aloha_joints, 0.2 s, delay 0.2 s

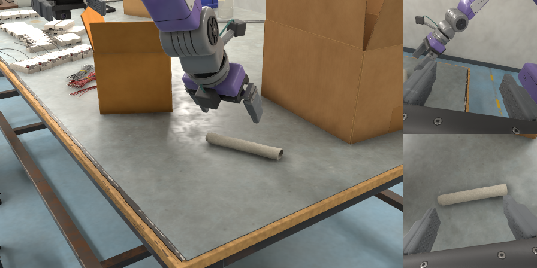R joints 4 49 2 98 131 1 13, 615 -108 875, 56 30 -77, 46 -89 0, 94. L joints 22 36 -4 102 54 86 38, 430 146 1038, -1 -99 -14, -100 0 2, 94. Torso joints 212. Camera 150 -729 1200, 49 76 -44, 84 -55 -1
[0.387, 0.621, -0.070, 1.780, 0.950, 1.507, 0.660, 1.00, 0.062, 0.847, 0.037, 1.707, 2.289, 0.017, 0.219, 1.00, 0.212]

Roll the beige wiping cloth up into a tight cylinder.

done
